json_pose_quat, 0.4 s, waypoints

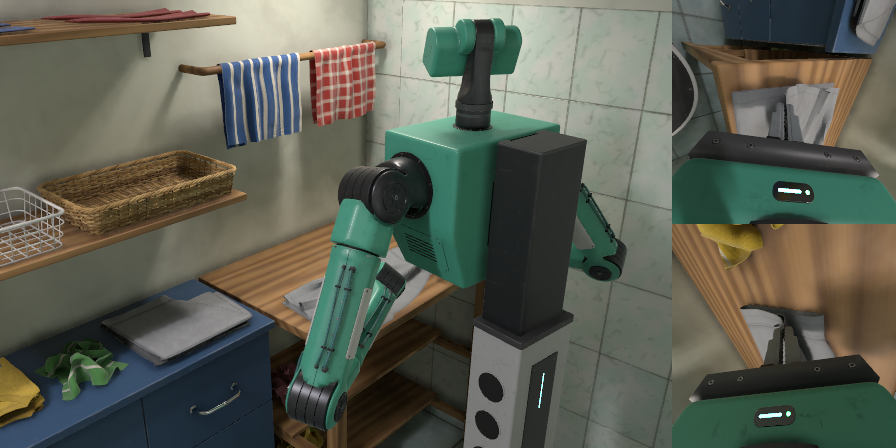R 439 -294 44, 66 10 -75, -75 0 -66, 5. L 311 136 43, 66 10 -75, 75 1 66, 2. Base. Camera -807 1035 894, 73 -57 -38, -62 -78 0
{"right": {"position": [0.439, -0.294, 0.044], "rotation": [0.281, -0.674, 0.648, -0.217], "gripper": 0.005}, "left": {"position": [0.311, 0.136, 0.043], "rotation": [0.219, 0.645, 0.676, 0.281], "gripper": 0.002}, "base": [0.000, 0.000, 0.000]}

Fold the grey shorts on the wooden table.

{"right": {"position": [0.440, -0.293, 0.031], "rotation": [0.277, -0.674, 0.651, -0.212], "gripper": 0.020}, "left": {"position": [0.306, 0.132, 0.029], "rotation": [0.219, 0.644, 0.676, 0.282], "gripper": 0.012}, "base": [0.000, -0.001, 0.000]}
